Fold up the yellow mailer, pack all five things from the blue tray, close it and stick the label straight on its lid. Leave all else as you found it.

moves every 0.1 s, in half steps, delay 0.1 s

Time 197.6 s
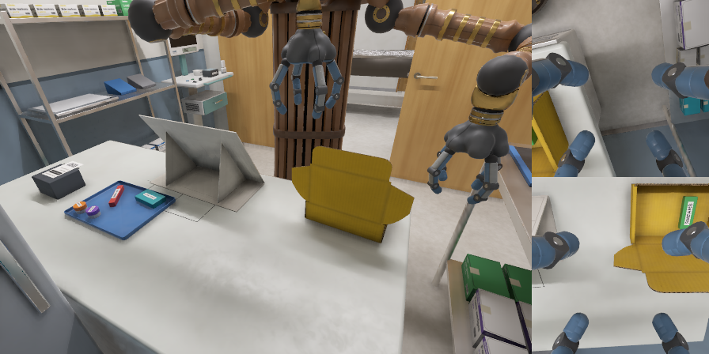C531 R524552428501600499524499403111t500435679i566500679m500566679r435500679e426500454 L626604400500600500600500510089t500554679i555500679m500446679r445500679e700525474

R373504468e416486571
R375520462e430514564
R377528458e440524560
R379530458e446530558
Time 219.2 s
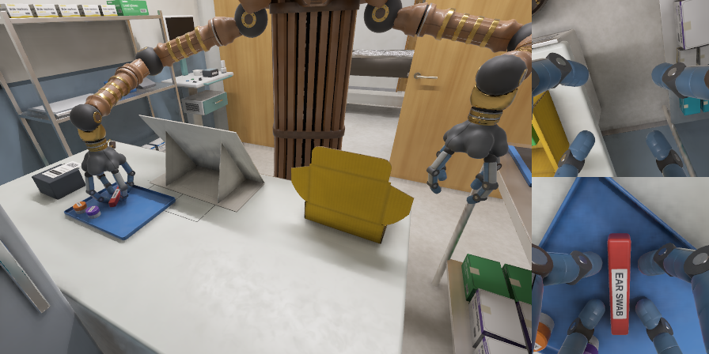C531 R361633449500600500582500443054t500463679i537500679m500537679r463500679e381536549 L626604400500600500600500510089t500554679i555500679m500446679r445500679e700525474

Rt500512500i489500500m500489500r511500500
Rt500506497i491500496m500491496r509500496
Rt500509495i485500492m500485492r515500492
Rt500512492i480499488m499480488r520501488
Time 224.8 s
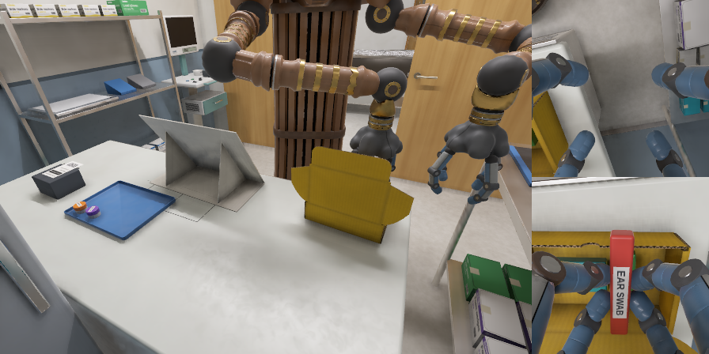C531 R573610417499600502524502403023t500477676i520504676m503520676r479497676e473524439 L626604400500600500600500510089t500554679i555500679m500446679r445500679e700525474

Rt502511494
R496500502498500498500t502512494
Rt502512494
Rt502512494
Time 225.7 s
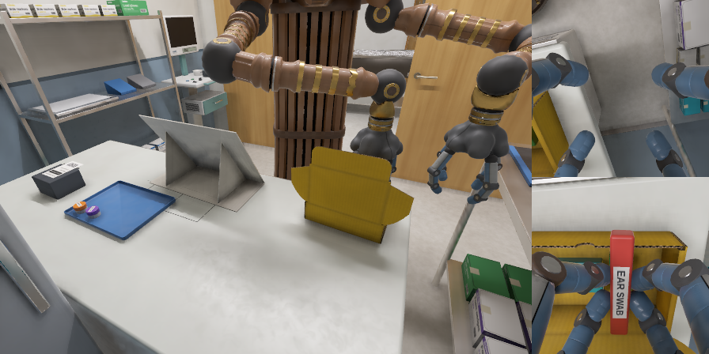C531 R573611416500600500524500403023t500477676i520504676m503520676r479497676e472525439 L626604400500600500600500510089t500554679i555500679m500446679r445500679e700525474

Rt502512494
Rt502512494
R498500500t502512494
R487512482t502512493
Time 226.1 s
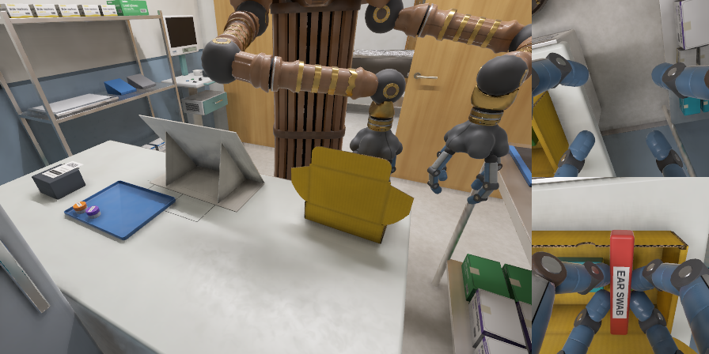C531 R573611416500600500524500403023t500477677i520504676m503520676r479497676e472525439 L626604400500600500600500510089t500554679i555500679m500446679r445500679e700525474

R475528467t502512493
R469542461t502512493
R473548465t502512493e496522506
R483548477t502512493e504518504
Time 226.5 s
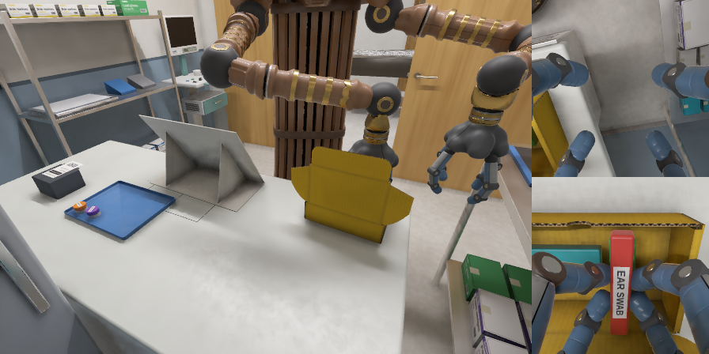C531 R568619409500600500524500403023t500477676i520504676m503520676r479497676e470528440 L626604400500600500600500510089t500554679i555500679m500446679r445500679e700525474

R492542490t502512493
R496534500t502512494
R496522502t502511494
R498510502t502512493
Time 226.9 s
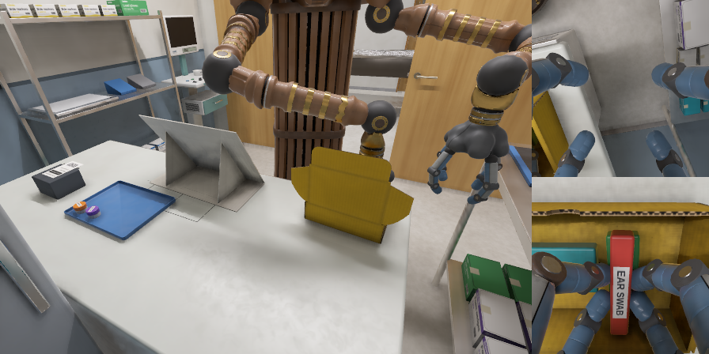C531 R567627406500600500524500403023t500477676i520504676m503520676r479497676e471532441 L626604400500600500600500510089t500554679i555500679m500446679r445500679e700525474

R498502502t502512493
Rt502512493
Rt502512493
Rt502512494
Rt501509495i490494495m495490495r511505494
Rt500503499i497496499m496497499r504504499
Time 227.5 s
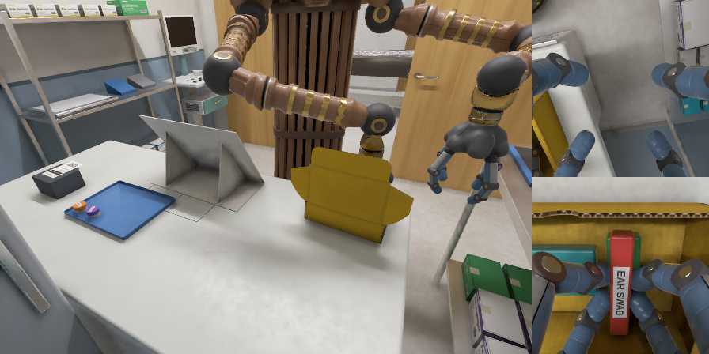C531 R567628406500600500524500403023t500477676i520504676m503520676r479497676e471533441 L626604400500600500600500510089t500554679i555500679m500446679r445500679e700525474

Rt500499500i501500500m500501500r499500500
Rr498501500
Rt500498500i502499500m499502500r498501500
Rt500498500i502498500m499502500r497501500
Rt500493500i508497500m498508500r493502500
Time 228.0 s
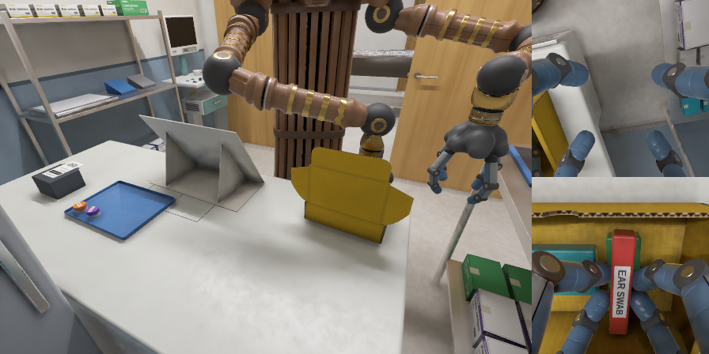C531 R567628406500600500524500403027t500475677i521506676m505522676r477495676e471533441 L626604400500600500600500510089t500554679i555500679m500446679r445500679e700525474

Rt500485500i517495501m497517501r484503501
Rt500486501i517496502m497515502r486503502
Rt500492501i511497502
Rt500499502r496502502
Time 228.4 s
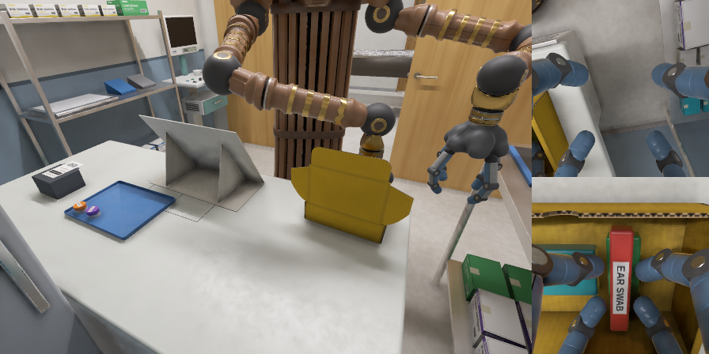C531 R567628406500600500524500403053t500462677i535502677m502535677r465498677e471533441 L626604400500600500600500510089t500554679i555500679m500446679r445500679e700525474

Rt500501501i501499501m499502501r497502501
hold
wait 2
R500492502
R500480504
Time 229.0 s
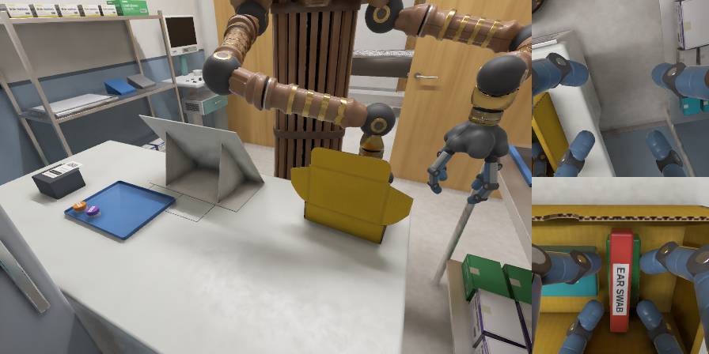C531 R567628406500600500523500403058t500461679i539500679m500539679r461500679e471533441 L626604400500600500600500510089t500554679i555500679m500446679r445500679e700525474

R502454508
R505430518e496464492
R511418544r501500500e498456490
R510416568e494460492
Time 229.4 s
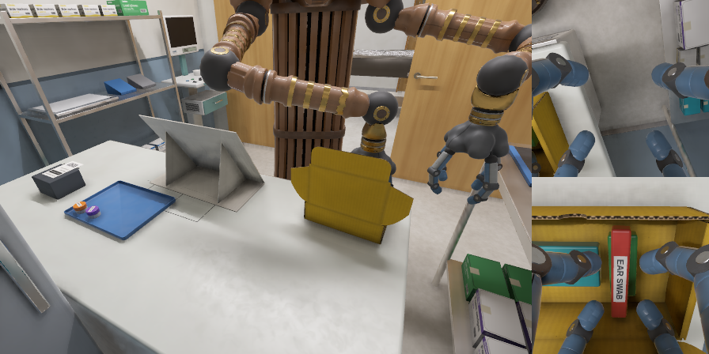C531 R567622407500600500524500403058t500461679i539500679m500539679r460501679e470529440 L626604400500600500600500510089t500554679i555500679m500446679r445500679e700525474

R472422571e460466501
R428426562502502500500e420466512
R402430559502504500500e403464521
R396432557e403464527
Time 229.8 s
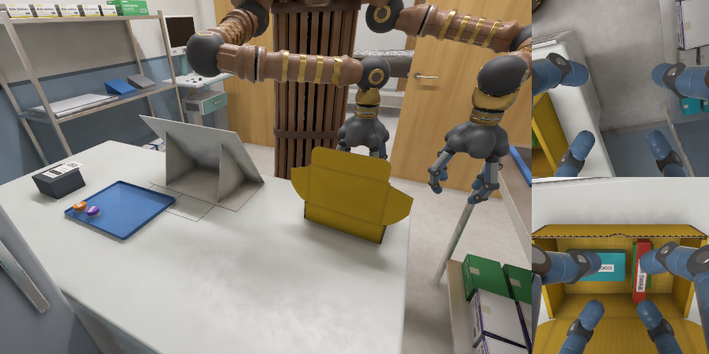C531 R565604420500600499523499403058t500461679i539500679m500539679r461501679e459520441 L626604400500600500600500510089t500554679i555500679m500446679r445500679e700525474

R398432557e405466533
R398432557e401468541
R398432557504502502500e403462547
R398430557
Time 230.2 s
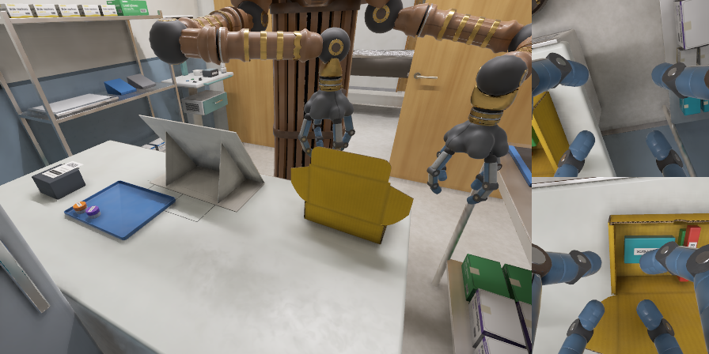C531 R540587434501600498522498402058t500461679i539500679m500539679r461501679e436512448 L626604400500600500600500510089t500554679i555500679m500446679r445500679e700525474

R398432557502502502500
R398432555502502502500
R394434551502502502500e408460579 Le496502494
R391438547502502502500e407462591
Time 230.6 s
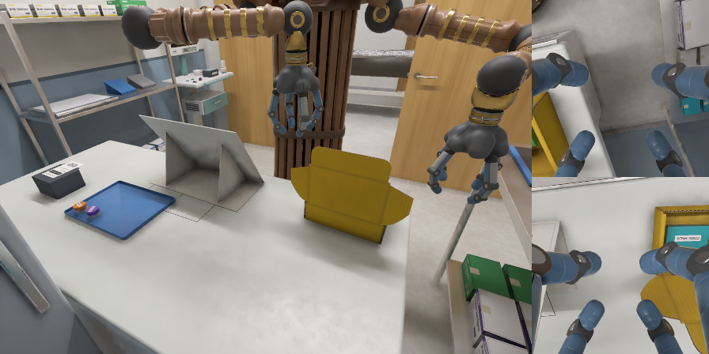C531 R519573446501600499521499402058t500461679i539500679m500539679r461501679e415504462 L626604400500600500600500510089t500554679i555500679m500446679r445500679e700525474

R385446540e409476603
R377454530504502502500e414484615
R372466516502504500500e416492629
R368476504
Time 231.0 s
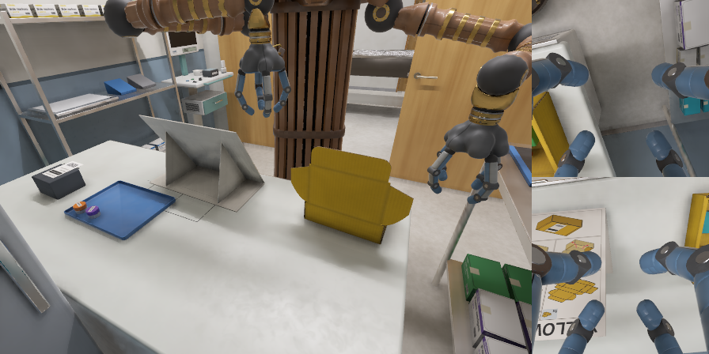C531 R494561454501600499519499402058t500461679i539500679m500539679r461501679e395497486 L626604400500600500600500510089t500554679i555500679m500446679r445500679e700525474

R366486494502502502500
R367494484
R367498478502504502500e467510599
R369502476e477504587
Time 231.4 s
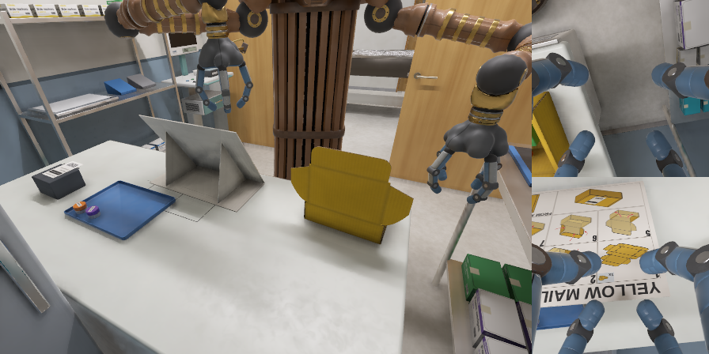C531 R466557453501600500518499402058t500461679i539500679m500539679r461501679e381500514 L626604400500600500600500510089t500554679i555500679m500446679r445500679e700525474

R369508478
R369514478498502504500
R369524478498504502500e492520558
R371532480e495518546 Le496502496
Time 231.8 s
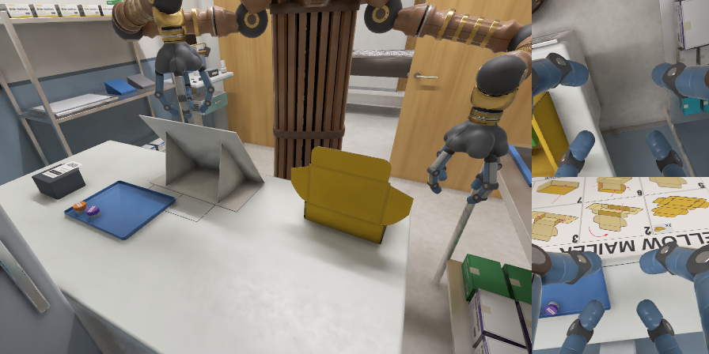C531 R438559448501600500516500401058t500461679i539500679m500539679r461501679e377504532 L626604400500600500600500510089t500554679i555500679m500446679r445500679e700526474

R375544482e497522538
R379554482498502504500
R383562484500504504500
R385568486e502534512
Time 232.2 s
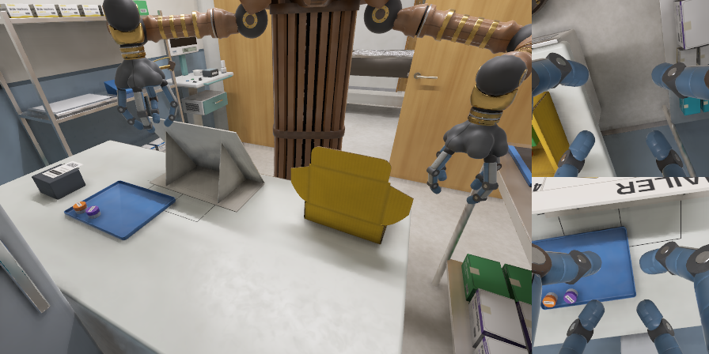C531 R411568444502600500515500401058t500461679i539500679m500539679r461501679e376509542 L626604400500600500600500510089t500554679i555500679m500446679r445500679e700526474

R388574487498502502500e502530510
R390574487e504532500
R390574487498502504500e504532494
R389572485498504504500e506532484
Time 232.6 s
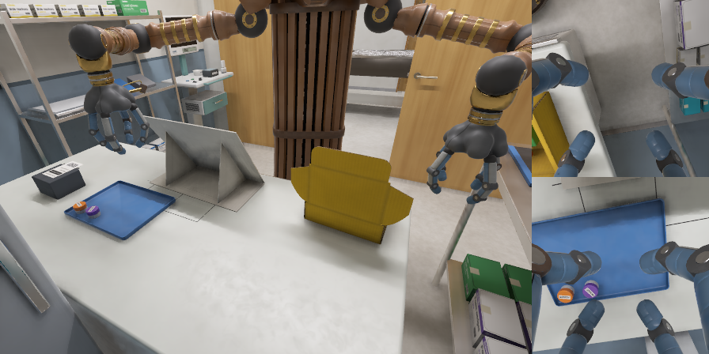C531 R386583440502600501514500401058t500461679i539500679m500539679r461501679e377516544 L626604400500600500600500510089t500554679i555500679m500446679r445500679e700526474

R391574485e505530478
R392572487
R392572487498502504500
R400568489
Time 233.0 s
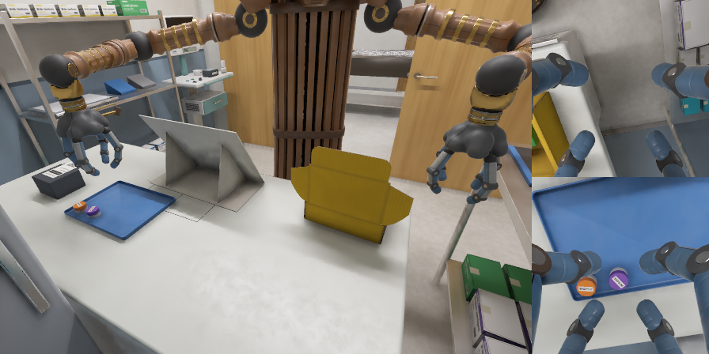C531 R365597438502600500512500401058t500461679i539500679m500539679r461501679e378522540 L626604400500600500600500510089t500554679i555500679m500446679r445500679e700526474

R420554490498502504500e509520460
R444538494e507512466
R470518499e503504480
Re502504492
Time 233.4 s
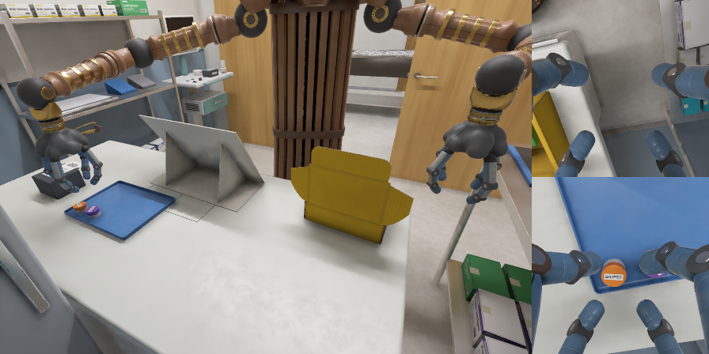C531 R345611435502600500511500401058t500461679i539500679m500539679r461501679e379527532 L626604400500600500600500510089t500554679i555500679m500446679r445500679e700526474

hold
hold
hold
hold
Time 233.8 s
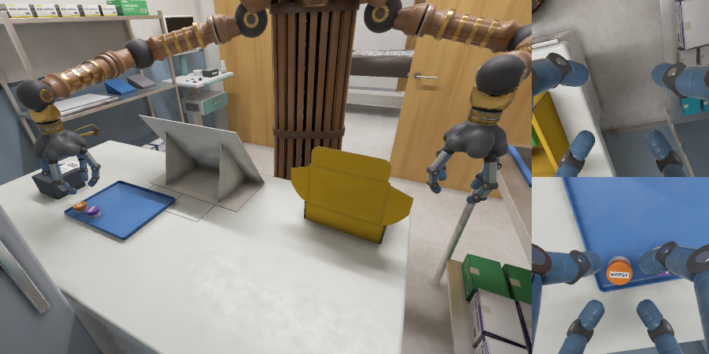C531 R343612435500600500511500401058t500461679i539500679m500539679r461501679e380527532 L626604400500600500600500510089t500554679i555500679m500446679r445500679e700526474

R504498500
R506498500
hold
hold
hold
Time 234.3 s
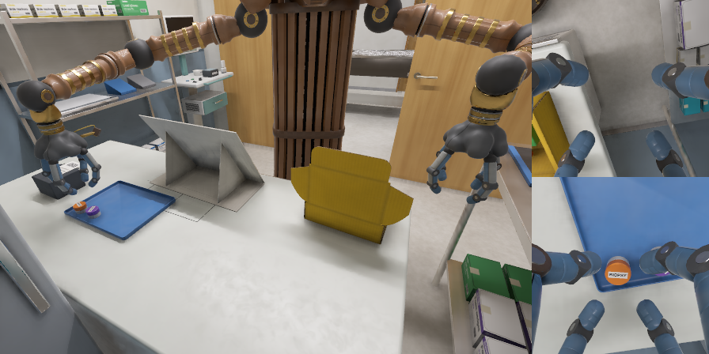C531 R344612435500600500511500401058t500461679i539500679m500539679r461501679e380527532 L626604400500600500600500510089t500554679i555500679m500446679r445500679e700526474

R494520492m500499500r501499500
R483542481t500504499i494500498m500494498r506499498
R481554479t500502500i498500500m500498500r502500500
R483552481t500503499i496500499m500496499r504500499
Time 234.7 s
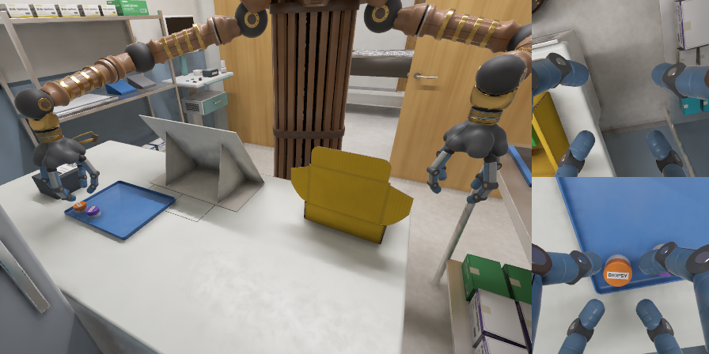C531 R341619432501600500511500401054t500463678i537500678m500536678r464500678e381530528 L626604400500600500600500510089t500554679i555500679m500446679r445500679e700526474

R490544490500502502500t500507497i490500496m500490496r510500496e513516464
R496532498t500501500i499500500m500499500r501500500
R500524502t500504499i494500498m500494498r507500498
R502524502t500497502i505500503m500505503r495500503
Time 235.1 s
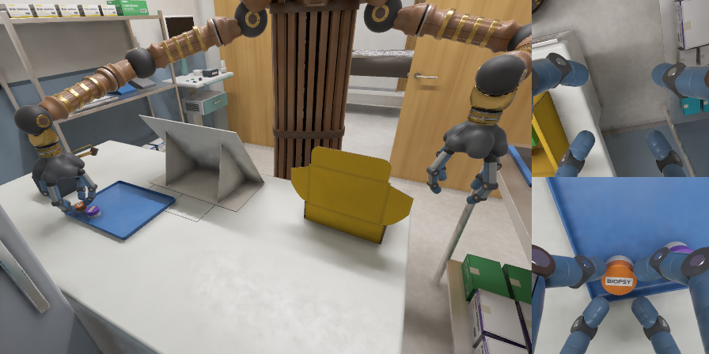C531 R339628429501600500510500400044t500467677i531500676m500531676r469500677e383534522 L626604400500600500600500510089t500554679i555500679m500446679r445500679e700526474

R502516502t500501500i498500500m500498500r503500500
Rt500497501i504500502m500505502r495500502
Rt500498501
Rm500506502
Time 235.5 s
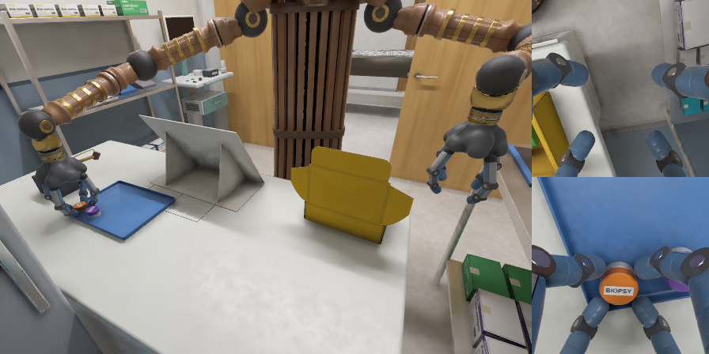C531 R339631429500600500510500400046t500466678i533500678m500531677r468500678e384536521 L626604400500600500600500510089t500554679i555500679m500446679r445500679e700526474

Ri502500501
Rm500505502
Rm499505502
Rt500503500i498500500m500501501r502500500
Rt500508500i492500500m500494501r508500500
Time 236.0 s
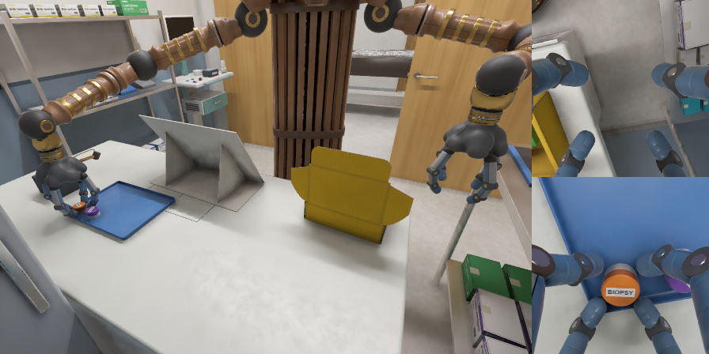C531 R339631430500600500510500400050t500464679i535500679m500534678r465500679e384536521 L626604400500600500600500510089t500554679i555500679m500446679r445500679e700526474

Rt500512500i488500500m500490501r511500500
Rt500508500i492500500m500492500r508500500
Rt500504498i493500497m500494497r506500497
Rt500508495i487500493m500487493r513500493
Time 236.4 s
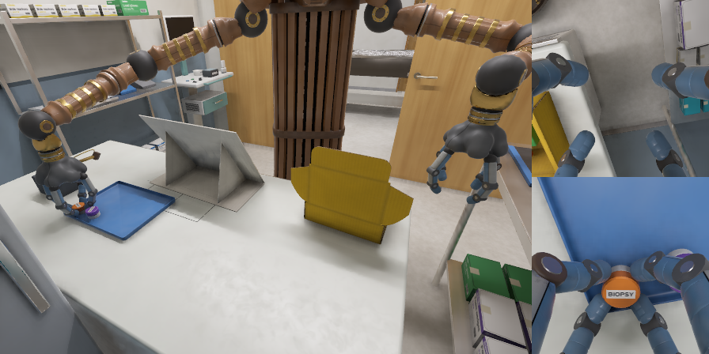C531 R339631429500600500510500400034t500474679i527500680m500528680r473500679e384536521 L626604400500600500600500510089t500554679i555500679m500446679r445500679e700526474

Rt500514492i480500489m500480489r520500489
hold
hold
Rt500512494
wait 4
R502492502
R502472502
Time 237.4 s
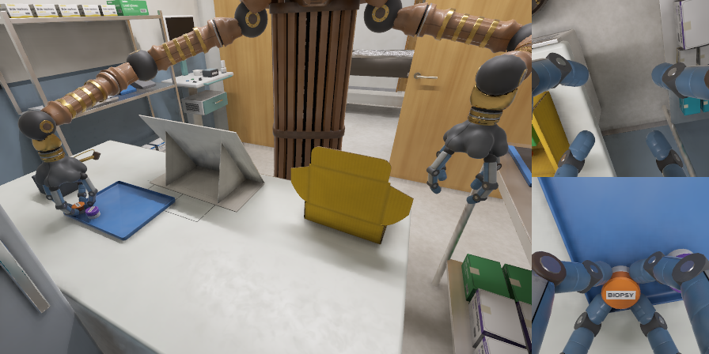C531 R339631429500600500510500400031t500475678i526500678m500526678r475500678e384536521 L626604400500600500600500510089t500554679i555500679m500446679r445500679e700526474

R502448502
R506422504e486462508
R514404506e482452515
R540400511e483456533
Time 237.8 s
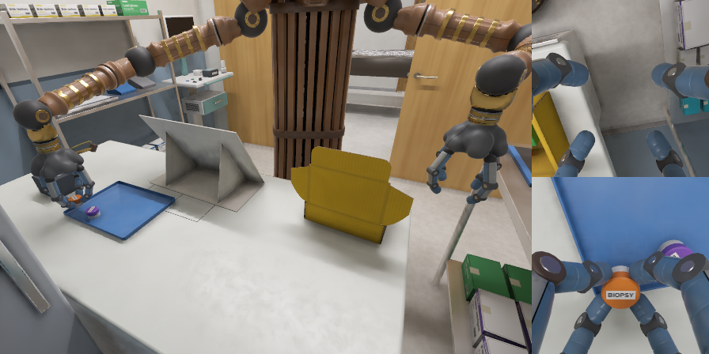C531 R339621430500600500510500400031t500475678i526500678m500526678r475500678e382531524 L626604400500600500600500510089t500554679i555500679m500446679r445500679e700526474

R571406518500498498500e483462543
R595414521e485464544
R605418525502498498500e489468542
R611422527502498498500e493474536
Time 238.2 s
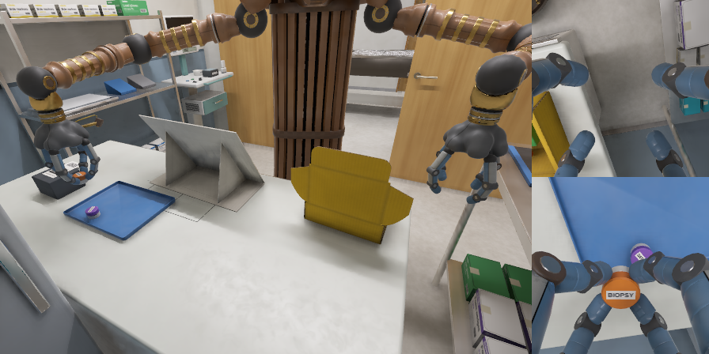C531 R353601432499600499511499401031t500475678i526500678m500526678r475500678e378522535 L626604400500600500600500510089t500554679i555500679m500446679r445500679e700526474

R611422525e495474528
R609422525502498496500e495468520
R609424527502496496500e496470510
R611422527e496468508
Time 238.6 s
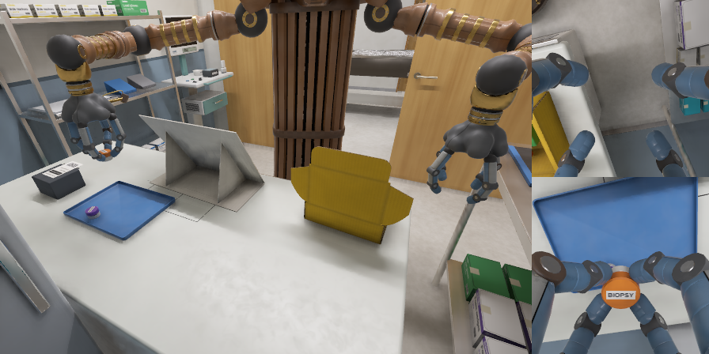C531 R376585438499600499512499401031t500475678i526500678m500526678r475500678e377515543 L626604400500600500600500510089t500554679i555500679m500446679r445500679e700526474

R611424527502498498500e498468496
R615430526502498498500e498472492
R617434524e499472480
R623446524502498496500e499476474
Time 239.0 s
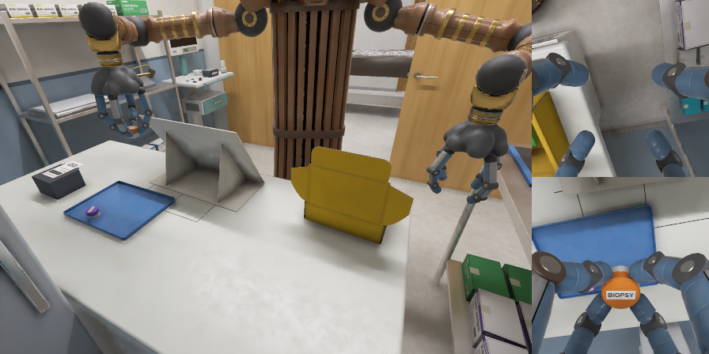C531 R396570442499600499513499401031t500475678i526500678m500526678r475500678e376508545 L626604400500600500600500510089t500554679i555500679m500446679r445500679e700525474

R627454522502496496500m499482491r518499491e501474462
R631468522e502482450
R631476520502498498500e506488438
R635488520502496498500e508490428
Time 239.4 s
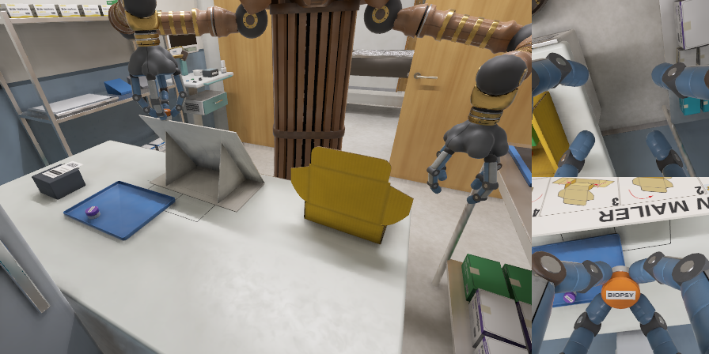C531 R426559448499600499515500401031t500475678i525500678m500526678r475500678e376502538 L626604400500600500600500510089t500554679i555500679m500446679r445500679e700526474

R635494518e513490416
R637500516e521492401
R636508512500498498500e527496391
R634518506500496498500e538502383
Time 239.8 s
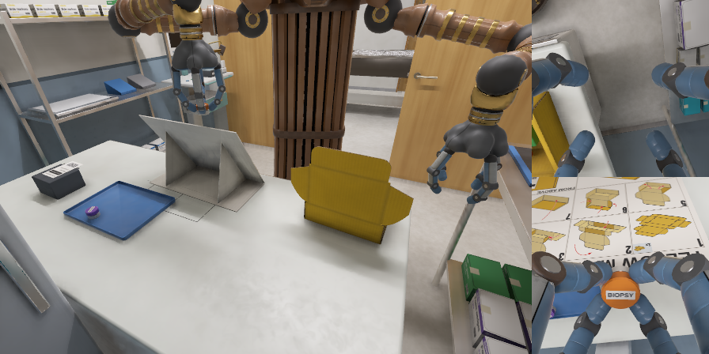C531 R455558451499600500516500401031t500475678i525500678m500526678r475500678e379499521 L626604400500600500600500510089t500554679i555500679m500446679r445500679e700526474

R632528500e548508374
R628540492500498496500e560520372 Le498504496
R624546482500496496500e568524376
R617562476e576536382 Le498502498
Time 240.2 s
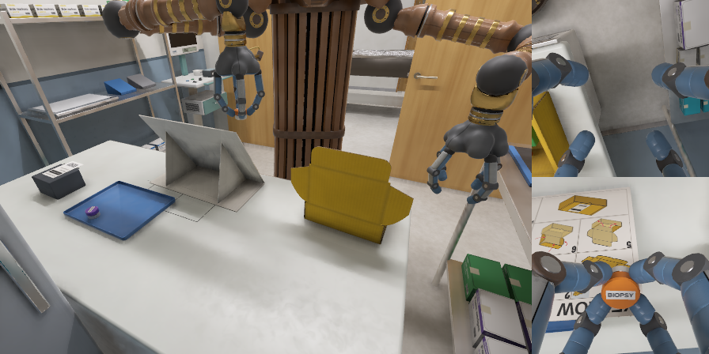C531 R483563451499600500518500402031t500475678i525500678m500526678r475500678e389500494 L626604400500600500600500510089t500554679i555500679m500446679r445500679e700526474

R611568471500498498500
R609572469
R607574467498498498500
R605574465e592546421
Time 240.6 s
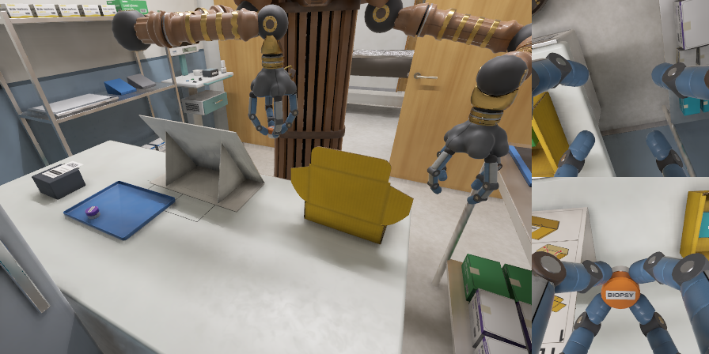C531 R508578444499600501520501402031t500475678i525500678m500526678r475500678e407508470 L626604400500600500600500510089t500554679i555500679m500446679r445500679e700526474

R605574465498498498500e596546429
R605574465e596552439
R603574467498498498500e600552447
R601572467498496496500e601546455
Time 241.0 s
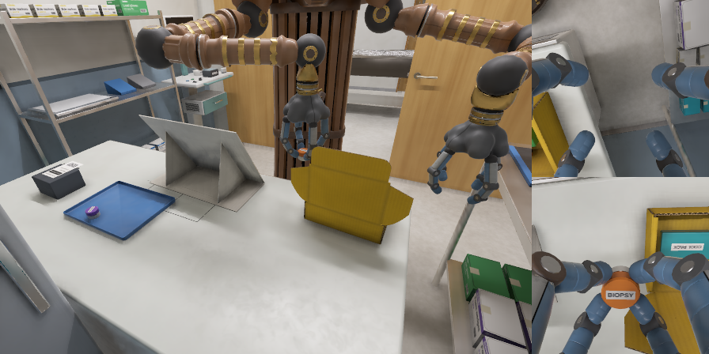C531 R530594436499600501521501402031t500475678i525500678m500526678r475500678e429518454 L626604400500600500600500510089t500554679i555500679m500446679r445500679e700526474

R597570469e595542463
R577556474m500483492
R553538482
R526520491
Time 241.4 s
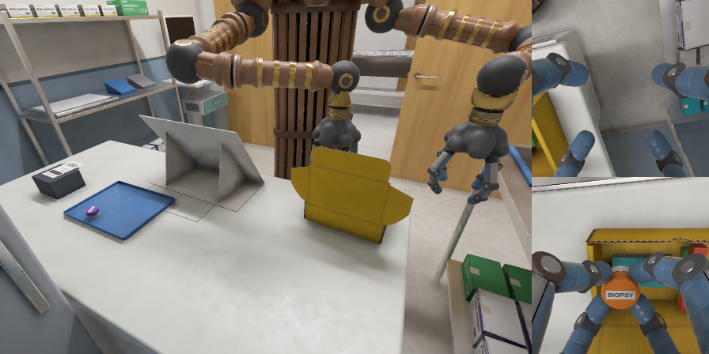C531 R551609429499600501523501403031t500475678i525500678m500526678r475500678e449526445 L626604400500600500600500510089t500554679i555500679m500446679r445500679e700526474

hold
R500500502
R500498502
R498502498
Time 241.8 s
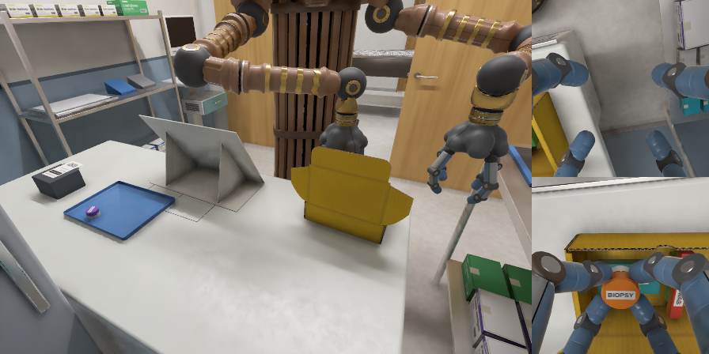C531 R554611428500600500523500403031t500475678i525500678m500526678r475500678e452528445 L626604400500600500600500510089t500554679i555500679m500446679r445500679e700526474

R485518478
R473538461
R471552459
R477556471e500520506
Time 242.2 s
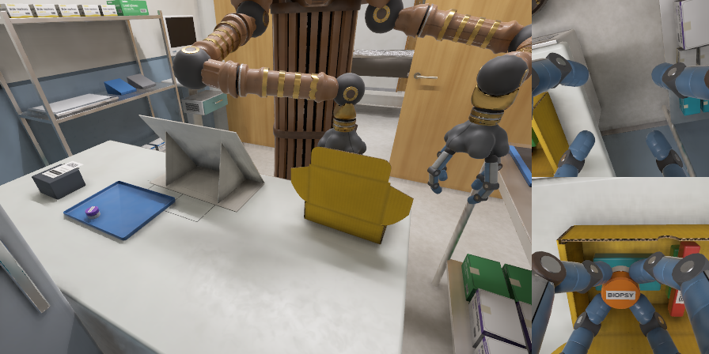C531 R553614424500600500523500403031t500475678i525500678m500526678r475500678e450530446 L626604400500600500600500510089t500554679i555500679m500446679r445500679e700526474

R488544486
R496528498
R498514504
hold
